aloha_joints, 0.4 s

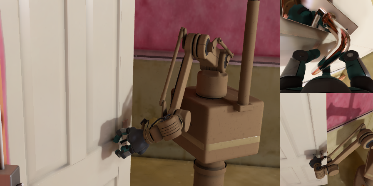R joints -43 70 139 -60 88 -86, 651 316 855, 61 -62 -49, -28 41 -87, 35, tips 0 -28 118, 24 14 118, -24 14 118. Torso joints 92. Camera 1247 1729 1537, -41 -86 -29, -91 42 3
[-0.746, 1.216, 2.419, -1.056, 1.542, -1.493, 0.26, 0.000, -0.028, 0.118, 0.024, 0.014, 0.118, -0.024, 0.014, 0.118, 0.092]

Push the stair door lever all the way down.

[-0.749, 1.285, 2.410, -1.031, 1.623, -1.624, 0.17, 0.000, -0.027, 0.120, 0.023, 0.014, 0.120, -0.023, 0.014, 0.120, 0.092]
